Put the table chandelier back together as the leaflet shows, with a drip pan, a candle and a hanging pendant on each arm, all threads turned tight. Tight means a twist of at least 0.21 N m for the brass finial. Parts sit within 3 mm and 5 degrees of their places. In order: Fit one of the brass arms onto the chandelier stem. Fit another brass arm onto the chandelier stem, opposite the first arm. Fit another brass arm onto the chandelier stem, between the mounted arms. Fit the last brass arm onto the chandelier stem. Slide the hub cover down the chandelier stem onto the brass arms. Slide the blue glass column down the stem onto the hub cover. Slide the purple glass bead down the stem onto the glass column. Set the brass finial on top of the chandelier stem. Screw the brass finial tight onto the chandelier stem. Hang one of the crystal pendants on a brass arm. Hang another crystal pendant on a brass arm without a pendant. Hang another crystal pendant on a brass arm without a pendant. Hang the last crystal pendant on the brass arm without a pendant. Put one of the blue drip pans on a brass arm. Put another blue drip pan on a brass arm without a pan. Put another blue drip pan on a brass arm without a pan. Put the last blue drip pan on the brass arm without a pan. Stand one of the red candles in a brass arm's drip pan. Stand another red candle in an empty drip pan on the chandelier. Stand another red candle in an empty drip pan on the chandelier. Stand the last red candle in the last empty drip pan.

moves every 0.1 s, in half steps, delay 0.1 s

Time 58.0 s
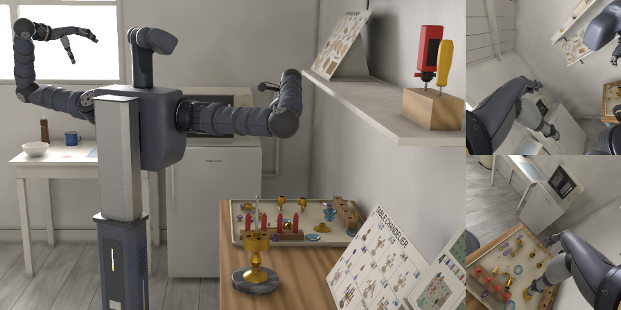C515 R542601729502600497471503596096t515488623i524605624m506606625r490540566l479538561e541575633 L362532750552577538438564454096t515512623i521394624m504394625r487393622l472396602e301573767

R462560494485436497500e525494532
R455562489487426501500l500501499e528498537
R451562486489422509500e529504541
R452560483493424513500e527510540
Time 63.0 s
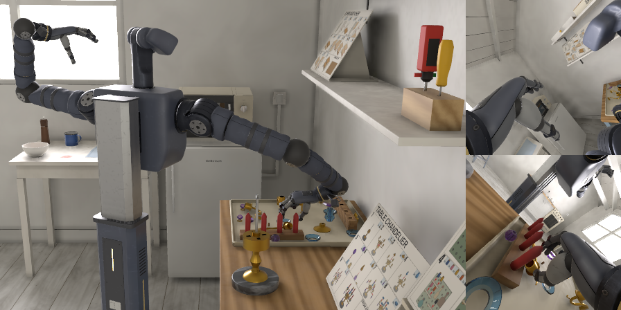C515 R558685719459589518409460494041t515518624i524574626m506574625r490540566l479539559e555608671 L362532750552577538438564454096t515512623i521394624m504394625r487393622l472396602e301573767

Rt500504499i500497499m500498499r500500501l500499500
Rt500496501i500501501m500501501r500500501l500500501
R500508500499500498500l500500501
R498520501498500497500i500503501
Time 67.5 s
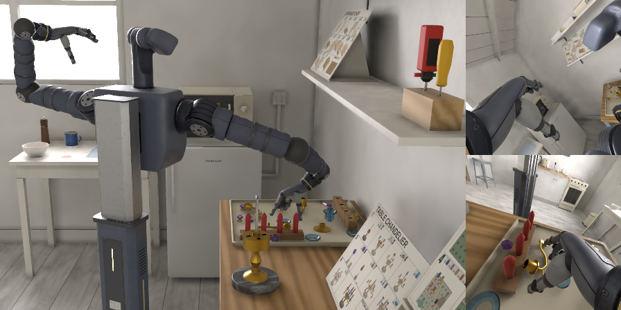C515 R555685725483593466402487513068t515490623i517603625m506543579r490540566l478539559e556609681 L362532750552577538438564454096t515512623i521394624m504394625r487393622l472396602e301573767

Rm500501496
Rt500504501i500498500
R500496496506498499500t500505501i500496501
R500490488514494497500t500506501i500495501
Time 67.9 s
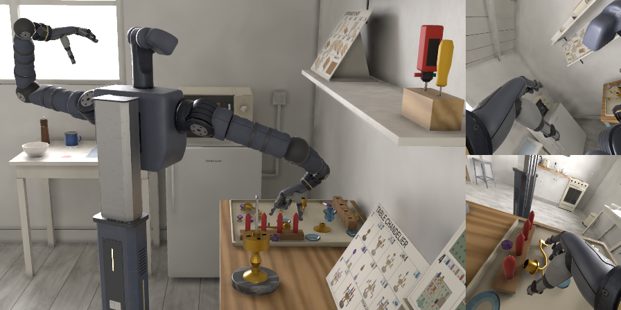C515 R555685725483593467402487513068t515490623i516604624m506543574r490540566l478539559e556609681 L362532751552577538438564454096t515512623i521394624m504394625r487393622l472396602e301573767

R501484481525488495500t499513501i499488501
R502480474536482494500t499505501i499493501
R502482474535484497500t500513502i500487502m500500499r500500499l500501499
R500488479530488500500t500503500i500497500m500500501r500500501l501500500
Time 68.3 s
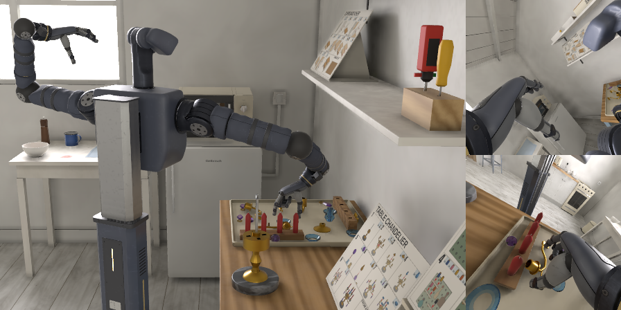C515 R555681721490599488401489499052t515501625i515593626m506543574r490540566l478539559e557599669 L362532750552577538438564454096t515512623i521394624m504394625r487393622l472396602e301573767

R502506487521490500500t500508499i500491499
R502524492511494499500t500505499m500500501r500500501l500500501
R501524497504498500500t500508499i500491499
R500510500t500509500
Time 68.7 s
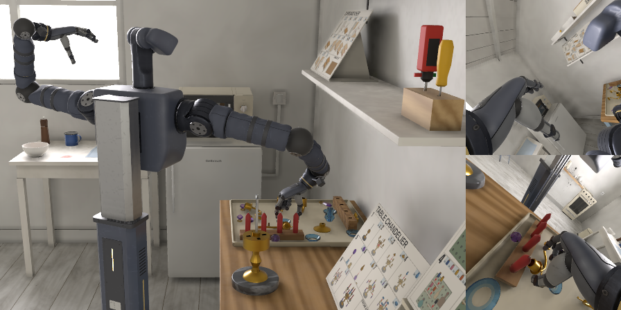C515 R556684719490600498401490493038t515510625i515583625m506543575r490540566l479539560e557598666 L362532751552577538438564454096t515512623i521394624m504394625r487393622l472396602e301573767

Rt500503500i500494500
R499500498t500503500
Rt500504500i500495500m500500499r500500499
Rt501512499i501488499m500500497r500500497l501500498
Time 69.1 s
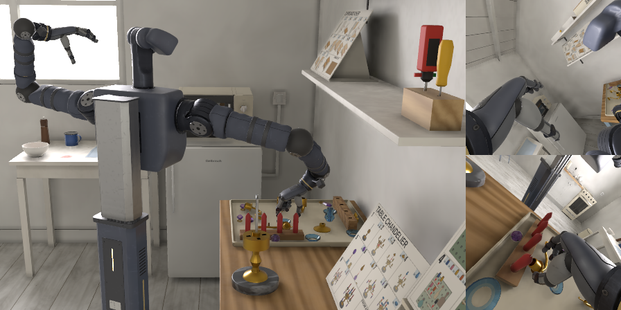C515 R556684719490600498401490493030t515515624i515577625m506543575r490540566l478539560e557598666 L362532750552577538438564454096t515512623i521394624m504394625r487393622l472396602e301573767

Rt501500500i500500501m500500499r499500500l501500500
Rt500498500i500504500m500500501r500500501
Rl500500501
hold
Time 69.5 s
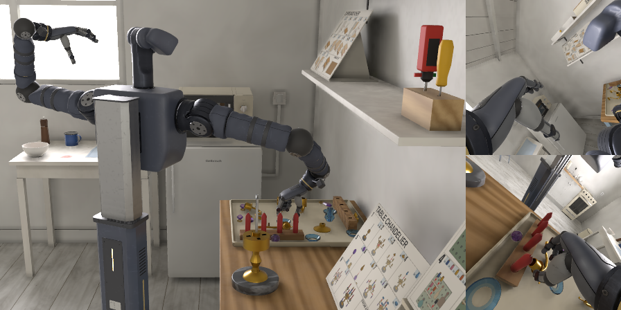C515 R556685719490600498401490493027t515517624i515576625m506543574r490540566l479539560e557598666 L362532750552577538438564454096t515512623i521394624m504394625r487393622l472396602e301573767

R501508502502500499500
R501522502504500500500
R500530500
R500532500
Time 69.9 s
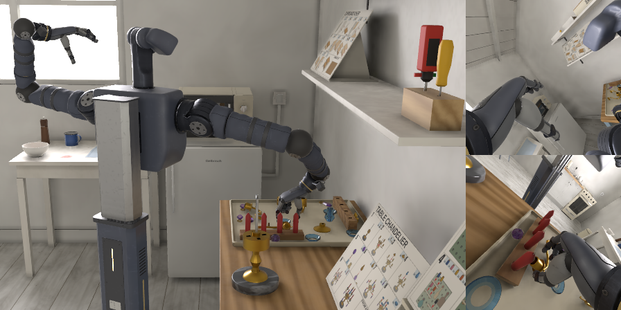C515 R556688719490600500401490493029t515517624i515578625m506543574r490540566l479539560e556599667 L362532750552577538438564454096t515512623i521394624m504394625r487393622l472396602e301573767

R501526502
R500518500
R499510498
hold
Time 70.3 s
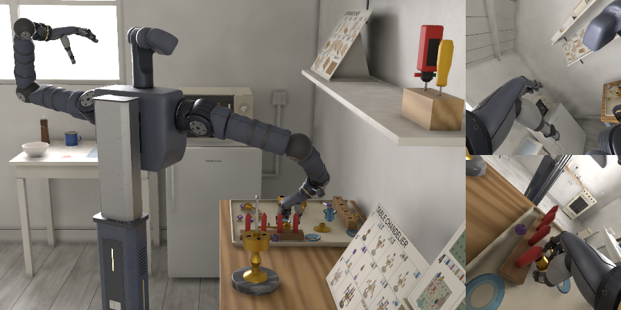C515 R556693719490600500401490493029t515517624i515578625m506543574r490540566l479539560e556602669 L362532751552577538438564454096t515512623i521394624m504394625r487393622l472396602e301573767

R500500500
Rt500507500i500495500
Rt500513500i500489500
Ri500489500
R500500500t500506500i500489500
